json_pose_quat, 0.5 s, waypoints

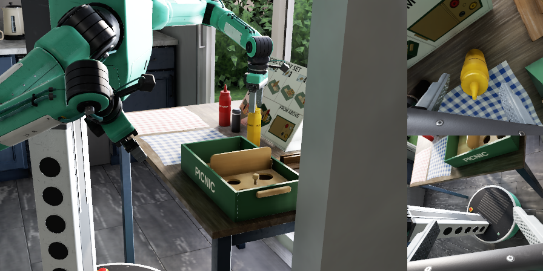R 219 -466 293, 10 74 -66, 62 -57 -54, 110. L 482 287 151, -2 0 -100, -26 -96 0, 74. Base. Camera 476 -1405 630, -10 94 -33, 99 11 1
{"right": {"position": [0.219, -0.466, 0.293], "rotation": [0.371, -0.867, -0.282, -0.176], "gripper": 0.110}, "left": {"position": [0.482, 0.287, 0.151], "rotation": [0.000, -0.991, 0.134, 0.010], "gripper": 0.074}, "base": [0.000, 0.000, 0.000]}

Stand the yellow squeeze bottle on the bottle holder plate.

{"right": {"position": [0.219, -0.466, 0.292], "rotation": [0.370, -0.869, -0.280, -0.174]}, "left": {"position": [0.481, 0.288, 0.108], "rotation": [0.004, -0.991, 0.133, 0.008]}}
